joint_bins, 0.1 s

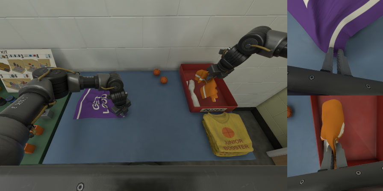R joints 94 49 -103 89 -66 -6 121, 610 -391 1004, 28 3 -96, 14 -99 1, 6. L joints 71 17 -103 88 -71 -18 25, 475 131 814, 1 1 -100, 71 -71 0, 10. Torso joints 824. Base. Head 0 54. Camera 122 0 1510, 58 0 -81, 0 -100 0

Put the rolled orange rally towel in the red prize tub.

126 128 128 115 131 132 119 15 127 124 129 127 127 127 134 23 128 128 128 128 128 128
